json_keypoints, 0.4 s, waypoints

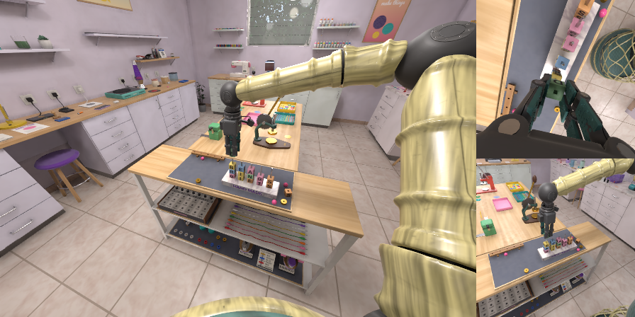R 716 -119 202, 0 1 -100, -88 47 0, 27. Base. Head -12 36. Camera 136 -19 579, 79 -17 -59, -21 -98 0
{"arm": {"points": [716.0, -119.4, 322.4, 737.2, -129.7, 202.4, 695.5, -107.6, 202.4]}, "base": [0.0, 0.0, 0.000], "head": [-0.209, 0.627]}

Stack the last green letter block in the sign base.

{"arm": {"points": [657.1, -208.2, 331.6, 665.5, -214.0, 211.6, 648.3, -203.1, 211.6]}}
